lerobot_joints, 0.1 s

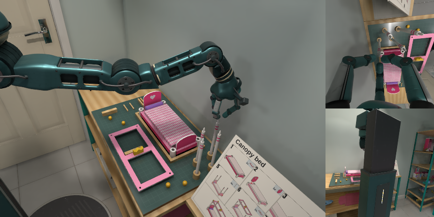R joints 36 74 38 -10 -73 -166, 600 -408 262, -1 0 -100, -63 78 1, 13, tips 0 -19 149, 11 6 148, -11 6 148. Torso joints 590. Base. Camera -4 -702 790, 56 54 -62, 70 -71 2
{"j1.pos": 36.5, "j2.pos": 73.6, "j3.pos": 37.6, "j4.pos": -9.8, "j5.pos": -72.7, "j6.pos": -166.0, "grip.pos": 9, "thumb_x.pos": 0.0, "thumb_y.pos": -18.6, "thumb_z.pos": 149.2, "index_x.pos": 10.8, "index_y.pos": 6.2, "index_z.pos": 148.0, "middle_x.pos": -11.1, "middle_y.pos": 6.4, "middle_z.pos": 147.9, "t1.pos": 590.1, "forward.pos": 0.0, "left.pos": 0.0, "turn_left.pos": 0.0}

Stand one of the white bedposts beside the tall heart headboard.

{"j1.pos": 36.6, "j2.pos": 72.2, "j3.pos": 39.5, "j4.pos": -9.3, "j5.pos": -72.5, "j6.pos": -166.5, "grip.pos": 21, "thumb_x.pos": 0.0, "thumb_y.pos": -24.6, "thumb_z.pos": 152.5, "index_x.pos": 20.9, "index_y.pos": 11.9, "index_z.pos": 152.6, "middle_x.pos": -21.0, "middle_y.pos": 11.8, "middle_z.pos": 152.6, "t1.pos": 590.2, "forward.pos": 0.0, "left.pos": 0.0, "turn_left.pos": 0.0}
